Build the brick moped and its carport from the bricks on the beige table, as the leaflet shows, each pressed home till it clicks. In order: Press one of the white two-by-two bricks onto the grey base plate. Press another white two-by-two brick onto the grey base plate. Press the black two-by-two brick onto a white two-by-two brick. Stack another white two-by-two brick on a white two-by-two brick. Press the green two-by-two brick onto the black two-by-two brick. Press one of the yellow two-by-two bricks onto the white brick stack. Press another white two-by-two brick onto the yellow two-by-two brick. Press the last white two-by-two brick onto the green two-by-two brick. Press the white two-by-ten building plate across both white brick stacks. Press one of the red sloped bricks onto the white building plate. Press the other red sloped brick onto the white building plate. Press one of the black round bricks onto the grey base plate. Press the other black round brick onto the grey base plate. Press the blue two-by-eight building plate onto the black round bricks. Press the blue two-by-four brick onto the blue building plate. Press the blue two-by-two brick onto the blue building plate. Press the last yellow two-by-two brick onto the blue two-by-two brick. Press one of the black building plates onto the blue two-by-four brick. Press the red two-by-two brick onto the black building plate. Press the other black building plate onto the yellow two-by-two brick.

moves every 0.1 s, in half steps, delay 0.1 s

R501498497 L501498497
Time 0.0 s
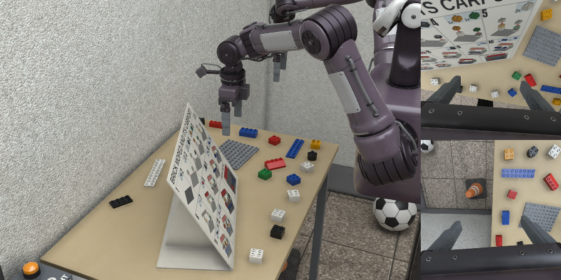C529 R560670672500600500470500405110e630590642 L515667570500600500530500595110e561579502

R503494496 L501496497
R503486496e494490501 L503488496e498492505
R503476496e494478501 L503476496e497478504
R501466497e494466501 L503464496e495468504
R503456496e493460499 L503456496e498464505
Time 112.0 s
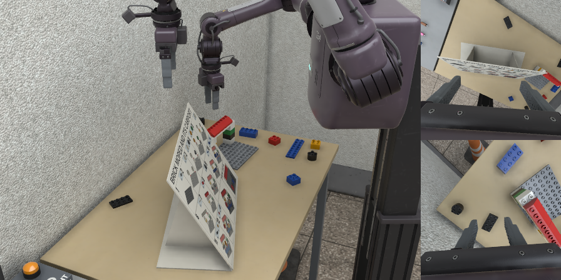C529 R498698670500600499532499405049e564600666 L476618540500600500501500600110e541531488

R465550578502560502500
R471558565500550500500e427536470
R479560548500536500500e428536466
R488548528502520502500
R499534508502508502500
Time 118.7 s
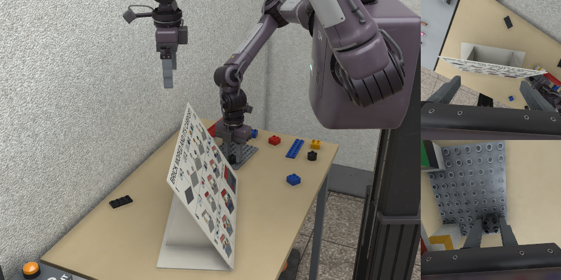C529 R517723615500600500586500449030e556610662 L476618539500600500501500600110e540531489

R504506499
R504500499500500500519
hold
hold
hold
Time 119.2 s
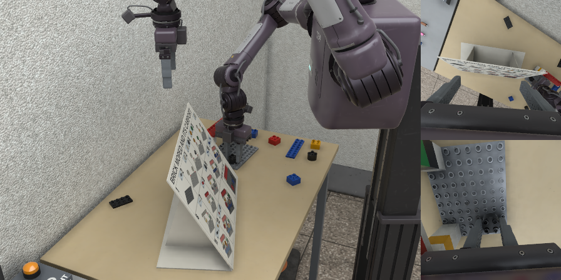C529 R517723615500600500586500449030e556610662 L476618539500600500501500600110e540531488

hold
hold
hold
hold
R499494496
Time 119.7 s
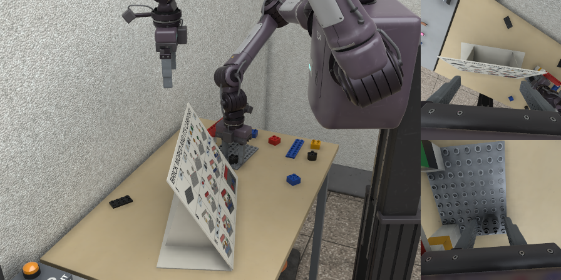C529 R518723615500600500586500449049e556610662 L476618539500600500501500600110e541530488

R501480496
R504466499
R521462507500504500500
R540468514500508500500
R566476525500512500500
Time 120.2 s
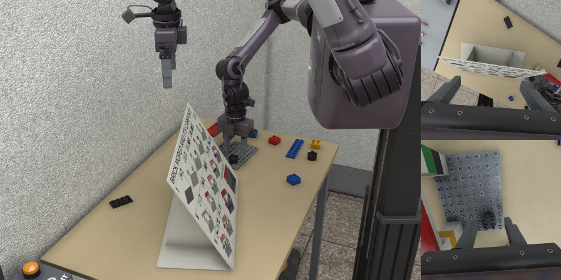C529 R522716617500600500585500447049e562605665 L476618539500600500501500600110e541530488

R585482532500516500500
R596490535500516500500
R596498535500516500500
R583504530500516500500
R570510526500514500500e554470498
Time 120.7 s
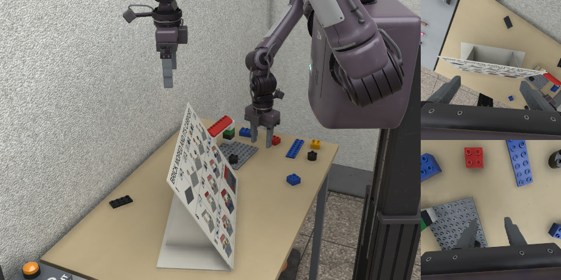C529 R546714626500600500576500434049e583593667 L476618539500600500501500600110e540530488

R549514517500508500500
R527516508500504500500
R515510504
hold
hold
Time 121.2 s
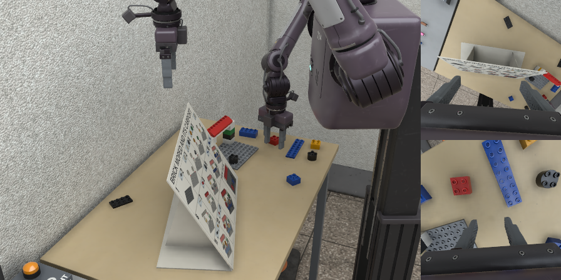C529 R553717629500600500573500431049e588591667 L476618539500600500501500600110e540531488

hold
hold
R502500498
B498502495
B491508481
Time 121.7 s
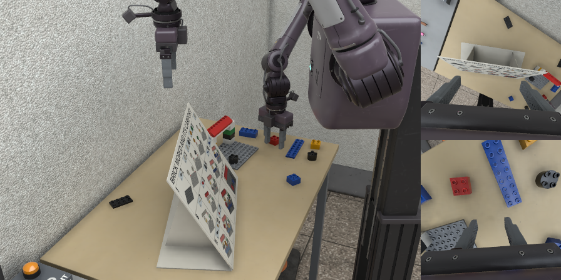C529 R553717629500600500572500431049e588591667 L476618540500600500501500600110e540531488

B483517463
B477523449
B475525445
B477523451
B483516465
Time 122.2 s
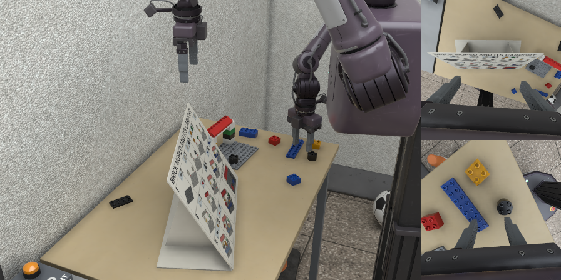C529 R582717622500600500559500419049e622591654 L491617548500600500518500598110e544530486

R489502504500500500500 B493507484
hold
hold
R498500501
hold
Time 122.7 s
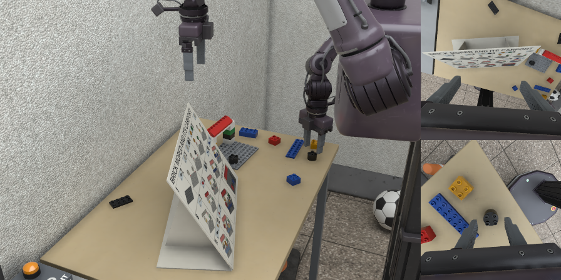C529 R584718623500600500557499418049e627592652 L490619551501600499521501598110e544531487

hold
hold
hold
hold
hold
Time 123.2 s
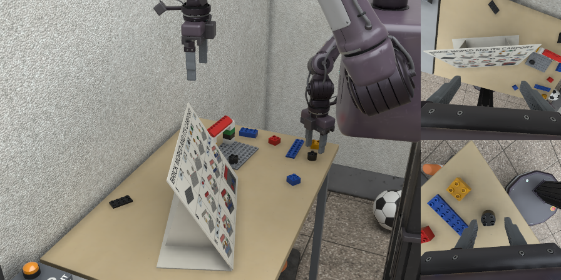C529 R586717621500600500557500418049e627591652 L492618549500600500521500598110e544531487

R496510501
R496518501
R497524499
R499526498
R499522498
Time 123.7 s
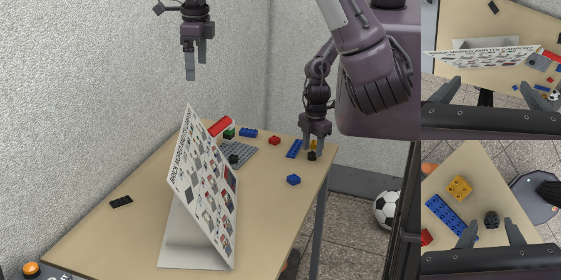C529 R584722622500600500557500418049e623595653 L492618550500600500521500598110e544531487

R500514500
R502506499
hold
hold
R503498497500500500460
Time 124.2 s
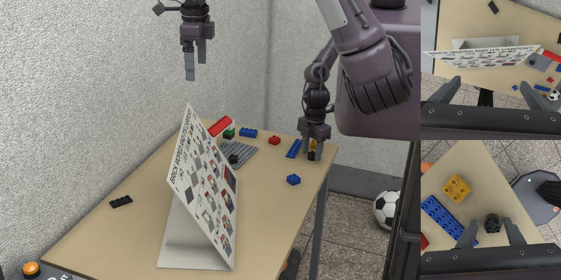C529 R584724623500600500557500418049e622596653 L491618550500600500521500598110e544531487

R501500497500500500460
R501500497500500500460
hold
R501498497500500500463
hold
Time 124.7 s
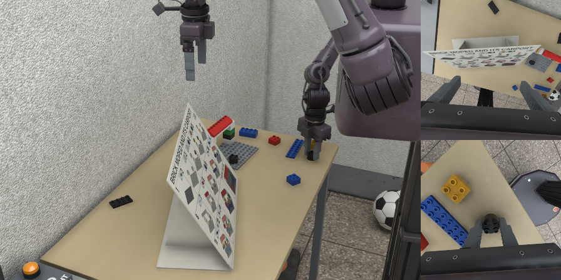C529 R584725622500600500557500418030e621596653 L491618550500600500521500598110e544531487

R499496498
R494482500501498502500
R482466502501494502500
R453462511500488500500
R425464517499482498500
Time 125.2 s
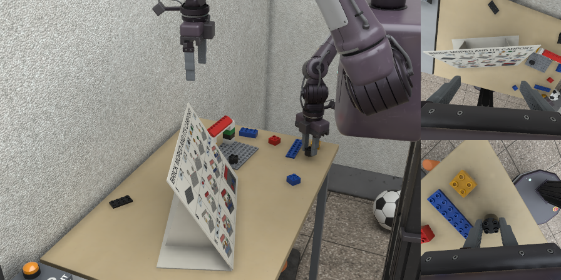C529 R579719624499600500561500421030e623595653 L492618550500600500521500598110e544531487

R408472521501480497500
R398480525502478499500
R398486525500476500500
R399490522501478502500
R399496522501478502500
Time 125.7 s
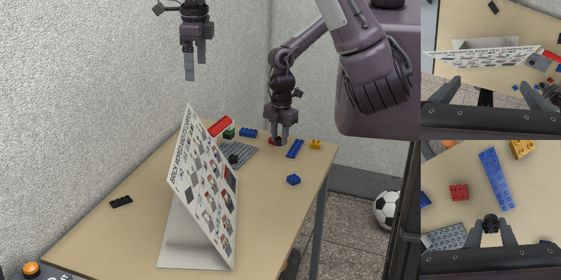C529 R551714631500600500576500435030e608602655 L491618550500600500521500598110e544531487

R402502523500476500500e418522496
R411510520502480499500
R425516517503484501500
R457524510501490502500
R484524504501496502500 L505498496
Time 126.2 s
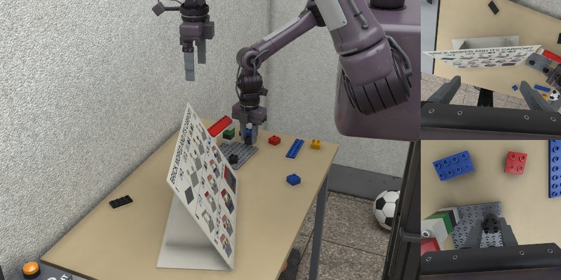C529 R529718636500600500586500449030e590608653 L491618550500600500521500598110e544531487

R498514501
hold
R503498497500500500500
hold
hold
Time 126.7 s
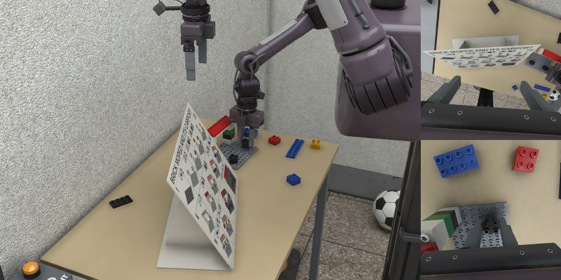C529 R529720636500600500586500449030e589609653 L492618550500600500521500598110e545531486

R502498499
R504498499
R507498495
R507502495
R503504497
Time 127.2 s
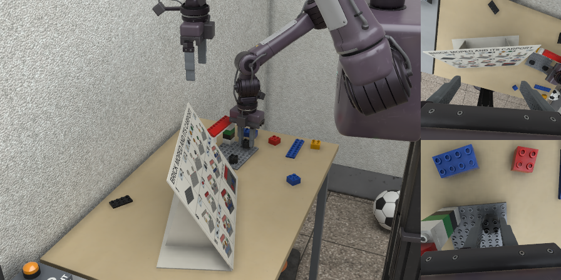C529 R530720636500600500586500449030e589609653 L492618550500600500521500598110e545531486

R501504497
R501504497
R501504497
hold
R501500497
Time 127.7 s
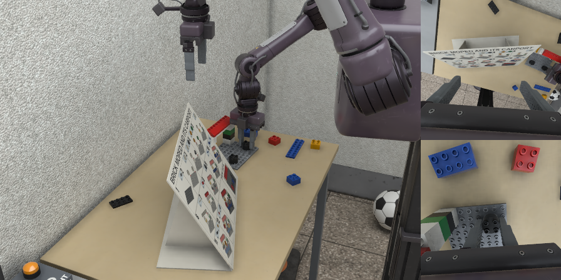C529 R530722636500600500586500449030e589609652 L491618550500600500521500598110e545531486

R501500497
R501502497
R502506499
R502510499
R502516499
R502516499
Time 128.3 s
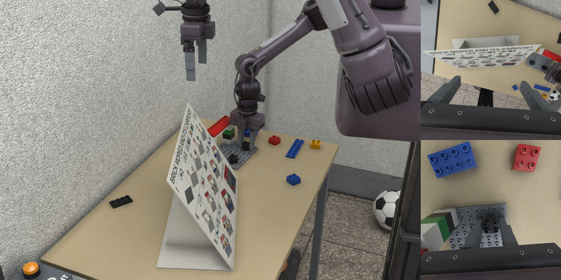C529 R530723636500600500586500449030e588610652 L492618550500600500521500598110e544531487

hold
hold
R502506499
R502500499500500500519
hold
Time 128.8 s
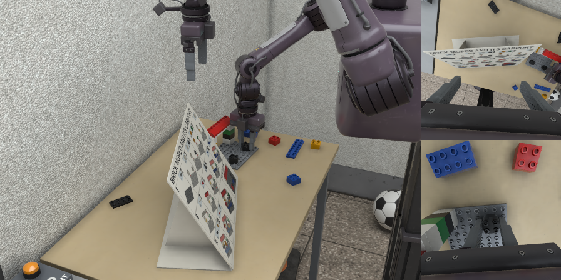C529 R530723636500600500586500449030e588610652 L492618550500600500521500598110e544531487

hold
hold
hold
R502496495
R503494497
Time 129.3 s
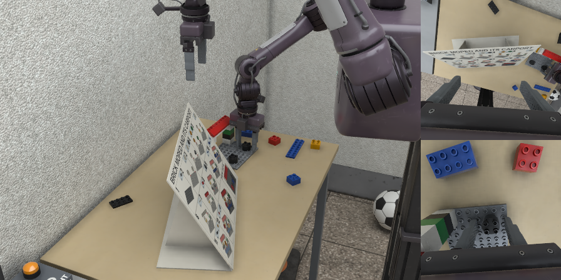C529 R530723636500600500586500449049e588610652 L492618550500600500521500598110e545531486

R501480497
R504466499
R517464500
R536470500500498500500
R560478501500496500500
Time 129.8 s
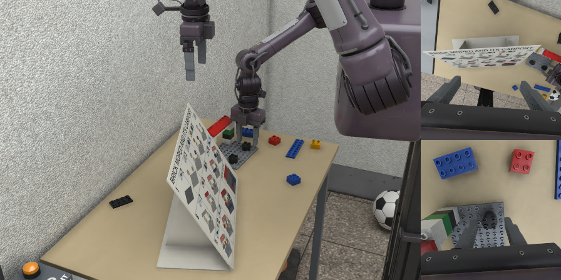C529 R532717636500600500586500449049e594607654 L491618550500600500521500598110e545531486

R582484502500492500500
R595490503500492500500
R597496503500492500500
R597504503500492500500
R592508502500492500500
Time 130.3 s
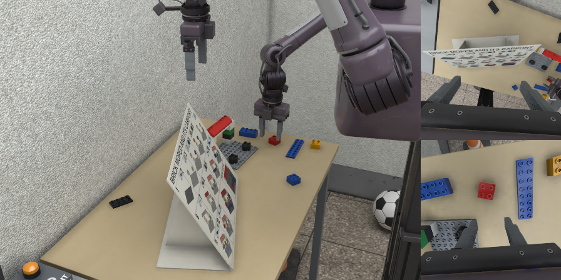C529 R555714638500600500590500455049e614599655 L492618550500600500521500598110e544531486

R580512503500494500500
R566516501500496500500
R540520500
R519520499500498500500
R506512500
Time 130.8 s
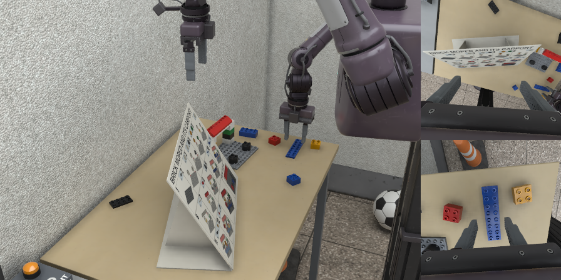C529 R572718638500600500591500459049e622595653 L492618550500600500521500598110e544531487

hold
hold
hold
hold
hold
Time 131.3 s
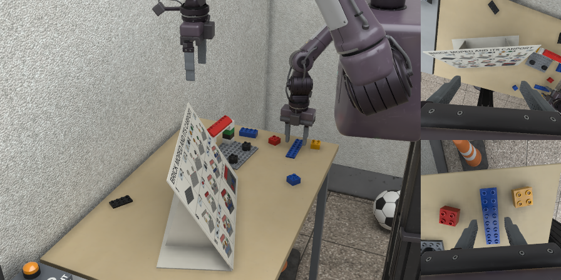C529 R573720639500600500592500460049e622595653 L492618550500600500521500598110e544531486

R501512496
R500526494
R500528496
R501522497
hold
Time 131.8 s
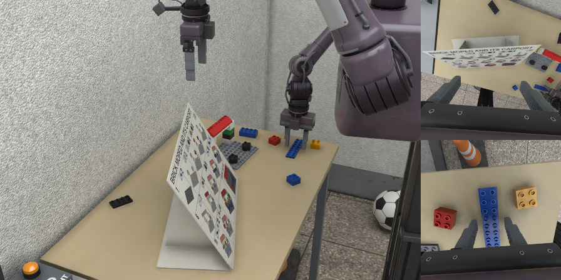C529 R573725638500600500592500460049e618598654 L491618550500600500521500598110e544531487

R501502497
hold
R501498497502500499460
R502498499502500499460
R501498497500500500460
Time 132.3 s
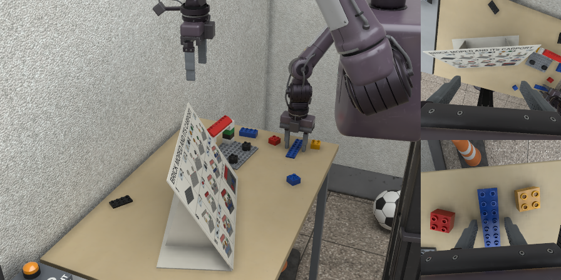C529 R572726638500600500592500460049e618598654 L492618550500600500521500598110e544531486

hold
R502498499500500500460
R502498499500500500469
hold
R501498497
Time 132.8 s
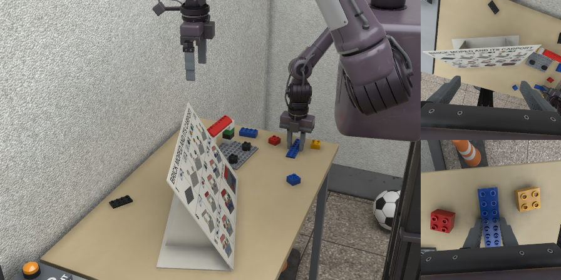C529 R573726638500600500592500460031e618598654 L492618550500600500521500598110e544531487

R499488496
R492472495
R473462491500502500500
R447458483500504500500
R423460477500506500500
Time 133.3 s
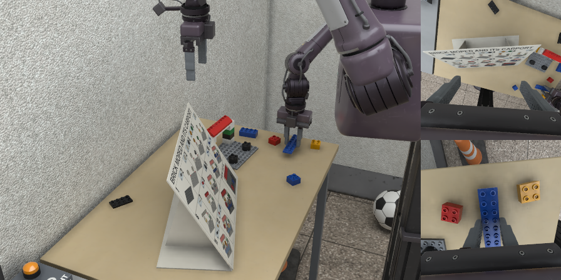C529 R566719637500600500591500458031e617598654 L492618550500600500521500598110e544531486

R412466475500506500500
R407474474500506500500e429526505
R407480472500506500500e417522501
R407484474502506499500e413522496
R409490474502506499500
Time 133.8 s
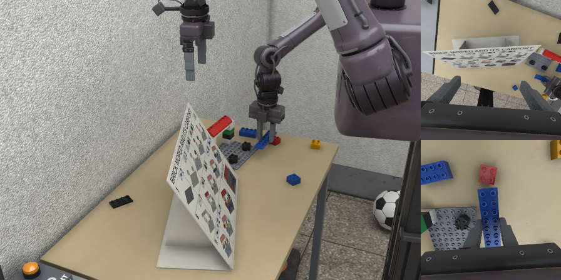C529 R540713630500600500588500453031e598604655 L491618550500600500521500598110e544531487

R416498473500506500500
R428508477501506502500
R452516486501504502500
R478522493
R494518496
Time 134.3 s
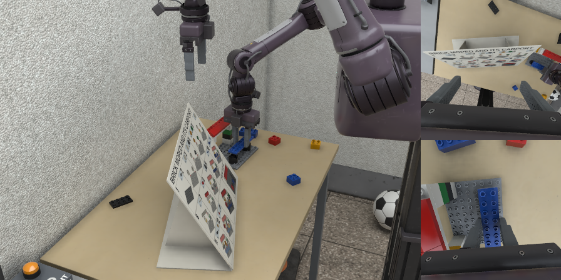C529 R524716626500600500586500449031e583610651 L491618550500600500521500598110e545530486

R501508497
hold
hold
hold
R499502498
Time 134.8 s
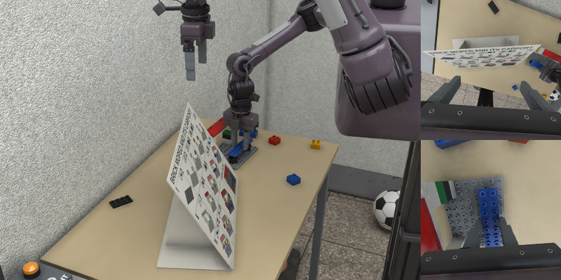C529 R524717626500600500586500450031e583610651 L492618550500600500521500598110e545530486

R500506500
R502506499
R502504499
hold
R501502497
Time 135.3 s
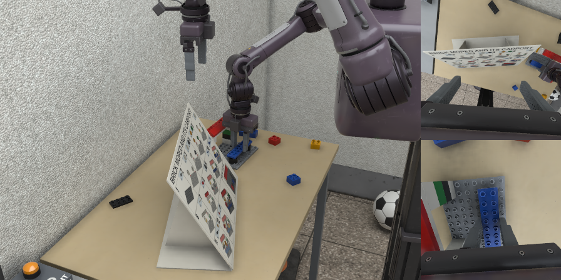C529 R523719626500600500586500450031e582611650 L492618550500600500521500598110e545530486

hold
hold
R503500497
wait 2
R503506497
R503510497
R503516497
